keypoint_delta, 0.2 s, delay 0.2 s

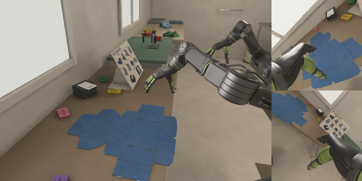R 484 366 1137, -1 100 0, -98 -1 18, 96, tips 15 -12 123, 21 106 124, 4 106 125, -13 107 122, -28 104 102. L 116 409 836, -1 100 0, 98 1 -18, 96, tips 15 12 123, 21 -106 124, 4 -106 125, -13 -107 122, -28 -104 102. Base. Camera 1435, 0 44 90, 100 0 0

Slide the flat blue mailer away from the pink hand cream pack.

R489502501502500500502502500 L489506501503499500503502500 B502500501
